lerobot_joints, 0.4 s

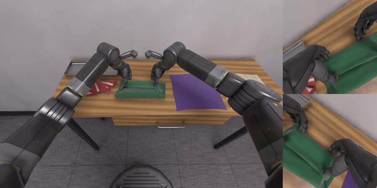R joints 70 24 -71 73 62 -70 45, 579 -73 865, -30 18 -94, 95 11 -28, 60, tips 15 9 125, 21 84 125, 4 84 125, -13 85 121, -28 86 110. L joints 57 14 -43 71 43 -83 34, 583 74 862, -30 -19 -94, -95 11 28, 60, tips 15 -9 124, 21 -84 125, 4 -85 125, -13 -85 121, -28 -87 109. Torso joints 295. Base. Head 0 50. Camera 89 0 1378, 61 0 -79, 0 -100 0
{"right_j1.pos": 70.2, "right_j2.pos": 23.6, "right_j3.pos": -70.7, "right_j4.pos": 73.0, "right_j5.pos": 62.4, "right_j6.pos": -70.1, "right_j7.pos": 45.1, "right_grip.pos": 62, "right_thumb_x.pos": 14.9, "right_thumb_y.pos": 9.3, "right_thumb_z.pos": 124.7, "right_index_x.pos": 20.8, "right_index_y.pos": 83.8, "right_index_z.pos": 125.4, "right_middle_x.pos": 4.3, "right_middle_y.pos": 84.3, "right_middle_z.pos": 125.3, "right_ring_x.pos": -12.6, "right_ring_y.pos": 84.9, "right_ring_z.pos": 121.3, "right_little_x.pos": -27.6, "right_little_y.pos": 86.4, "right_little_z.pos": 109.5, "left_j1.pos": 56.6, "left_j2.pos": 14.5, "left_j3.pos": -43.0, "left_j4.pos": 71.4, "left_j5.pos": 42.5, "left_j6.pos": -83.2, "left_j7.pos": 34.0, "left_grip.pos": 63, "left_thumb_x.pos": 15.0, "left_thumb_y.pos": -9.3, "left_thumb_z.pos": 124.2, "left_index_x.pos": 20.8, "left_index_y.pos": -84.0, "left_index_z.pos": 125.4, "left_middle_x.pos": 4.0, "left_middle_y.pos": -85.1, "left_middle_z.pos": 125.2, "left_ring_x.pos": -12.7, "left_ring_y.pos": -84.8, "left_ring_z.pos": 121.3, "left_little_x.pos": -27.6, "left_little_y.pos": -86.8, "left_little_z.pos": 109.0, "t1.pos": 294.9, "forward.pos": 0.0, "left.pos": 0.0, "turn_left.pos": 0.0, "pan.pos": 0.0, "tilt.pos": 50.0}

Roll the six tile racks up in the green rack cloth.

{"right_j1.pos": 69.6, "right_j2.pos": 24.1, "right_j3.pos": -70.9, "right_j4.pos": 74.2, "right_j5.pos": 60.9, "right_j6.pos": -69.0, "right_j7.pos": 46.3, "right_grip.pos": 62, "right_thumb_x.pos": 15.0, "right_thumb_y.pos": 9.1, "right_thumb_z.pos": 124.7, "right_index_x.pos": 20.7, "right_index_y.pos": 83.3, "right_index_z.pos": 125.4, "right_middle_x.pos": 4.3, "right_middle_y.pos": 84.5, "right_middle_z.pos": 125.4, "right_ring_x.pos": -12.5, "right_ring_y.pos": 85.1, "right_ring_z.pos": 121.3, "right_little_x.pos": -27.5, "right_little_y.pos": 85.9, "right_little_z.pos": 109.5, "left_j1.pos": 55.9, "left_j2.pos": 14.8, "left_j3.pos": -43.2, "left_j4.pos": 72.4, "left_j5.pos": 41.5, "left_j6.pos": -82.1, "left_j7.pos": 34.4, "left_grip.pos": 63, "left_thumb_x.pos": 15.0, "left_thumb_y.pos": -9.2, "left_thumb_z.pos": 124.2, "left_index_x.pos": 20.8, "left_index_y.pos": -84.2, "left_index_z.pos": 125.4, "left_middle_x.pos": 4.4, "left_middle_y.pos": -85.2, "left_middle_z.pos": 125.1, "left_ring_x.pos": -12.6, "left_ring_y.pos": -85.0, "left_ring_z.pos": 121.3, "left_little_x.pos": -27.5, "left_little_y.pos": -86.8, "left_little_z.pos": 109.0, "t1.pos": 295.0, "forward.pos": 0.1, "left.pos": 0.0, "turn_left.pos": 0.0, "pan.pos": 0.1, "tilt.pos": 49.9}
